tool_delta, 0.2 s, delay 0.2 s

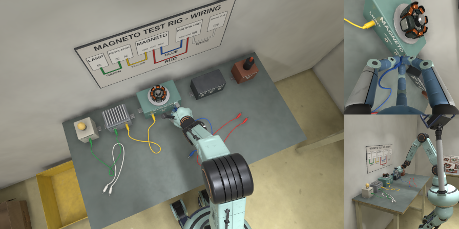R 27 1050 382, -26 71 65, 67 -35 66, 8, tips 0 -13 146, 8 5 145, -12 7 147. Base. Camera 2003, 1 95 32, 100 -1 0

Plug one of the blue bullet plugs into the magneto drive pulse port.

R511508515500500500496t500502499i500500500m502496499 B500500500
